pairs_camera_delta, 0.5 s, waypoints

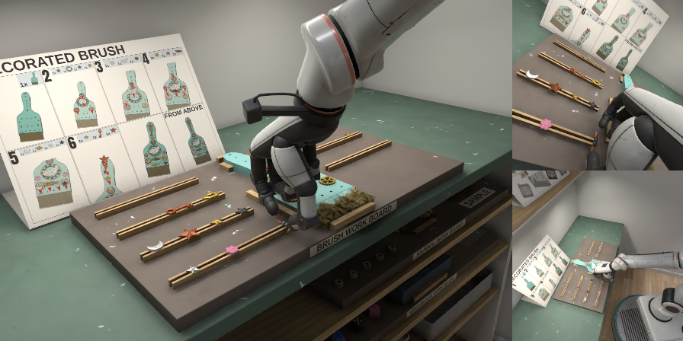R 44 77 716, 10 95 31, -44 -24 86, 30, tips 23 31 157, 23 103 159, 9 62 106, -14 57 94, -30 56 85. Base. Camera 1205, -4 -91 -41

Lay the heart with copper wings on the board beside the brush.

position x=+1 y=+10 z=+3 rotation rx=+0.0 ry=+0.0 rz=+0.1 grip=-4 thumb thumb_x=+0 thumb_y=+2 thumb_z=-1 index index_x=+0 index_y=-3 index_z=-2 middle middle_x=+0 middle_y=+0 middle_z=-1 ring ring_x=+0 ring_y=+0 ring_z=+0 little little_x=+0 little_y=+0 little_z=+0 | base forward=+0 left=+0 turn_left=+0.0
